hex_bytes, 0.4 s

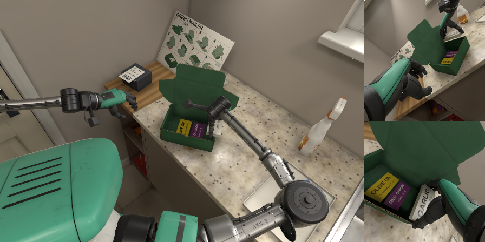R 163 677 575, 7 100 -2, 25 0 97, 96, tips 14 -13 122, 21 108 122, 4 108 124, -12 108 121, -28 102 103. L -171 630 579, 29 93 24, -74 38 -55, 37, tips 15 -21 124, 21 -73 126, 3 -72 126, -13 -73 121, -27 -76 110. Base. Camera 1708, 4 76 65, 100 -5 0

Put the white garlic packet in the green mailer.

B928418258008008000D580E7EE7FF8008008008008008008008008008008008008008008008008008009DB800800800800800800800800800800800800800800800800800800
